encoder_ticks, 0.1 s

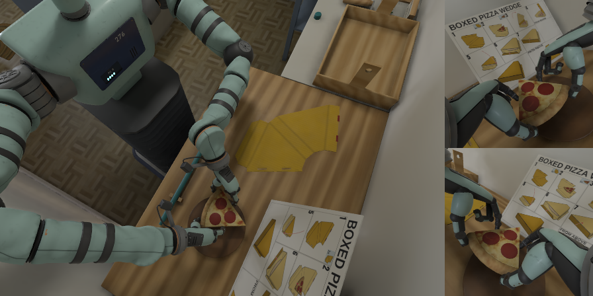R joints 115 62 -138 94 -150 -12 -61, 574 -205 877, -12 39 -91, 95 32 1, 40, tips 12 3 104, 11 74 105, 5 37 56. L joints 75 17 -61 85 54 -81 112, 559 -123 878, 2 -40 -91, -100 -1 -1, 39, tips 13 -3 104, 11 -73 105, 5 -37 56. Torso joints 207. Base. Camera 661 -183 1548, -27 25 -93, 80 59 -8
3354,2756,484,3120,344,1915,1355,40,12,3,104,11,74,105,5,37,56,2903,2245,1353,3011,2664,1124,3325,39,13,-3,104,11,-73,105,5,-37,56,207,0,0,2048

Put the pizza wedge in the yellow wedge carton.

3349,2700,519,3125,353,1974,1354,25,12,9,105,12,70,105,5,37,57,2872,2326,1363,3081,2681,1137,3304,25,13,-9,105,13,-68,105,5,-37,57,207,0,0,2048
